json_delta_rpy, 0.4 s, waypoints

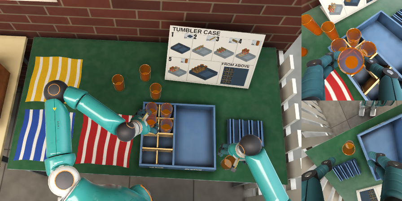R 467 -277 190, 0 0 -100, -6 100 0, 79, tips 0 -49 145, 12 47 147, -12 47 147. L 457 96 146, 56 -14 -82, -29 -96 -3, 47, tips 0 32 145, 12 -31 146, -12 -33 146. Base. Camera 129 -93 1461, 29 17 -94, 47 -88 -1

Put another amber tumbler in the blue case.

{"right": {"position": {"x": 0.1, "y": 0.0, "z": 0.0}, "thumb": {"thumb_x": 0.0, "thumb_y": 0.3, "thumb_z": 0.0}, "index": {"index_x": 0.0, "index_y": 0.4, "index_z": 0.0}, "middle": {"middle_x": 0.0, "middle_y": 0.4, "middle_z": 0.0}}, "left": {"position": {"x": -0.3, "y": -0.3, "z": -9.5}, "grip": 0.25, "thumb": {"thumb_x": 0.0, "thumb_y": -15.5, "thumb_z": -3.8}, "index": {"index_x": 0.0, "index_y": 11.9, "index_z": -3.1}, "middle": {"middle_x": 0.0, "middle_y": 14.2, "middle_z": -3.0}}, "base": {"forward": 0.0, "left": -0.2, "turn_left": 0.0}}
